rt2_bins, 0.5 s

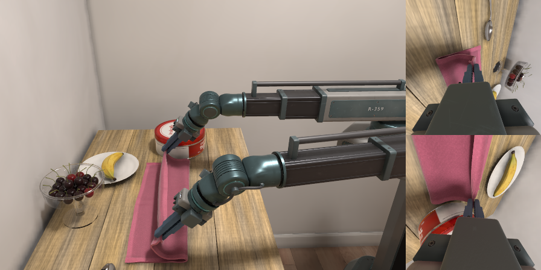R 513 -726 932, 24 -60 -76, 61 -51 60, 4. L 787 -435 932, 35 -54 -76, 57 -53 63, 4. Camera 1157 42 1499, -65 -61 -46, -68 73 0

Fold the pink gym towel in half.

0 135 121 126 129 129 128 254 133 122 126 129 128 128 255
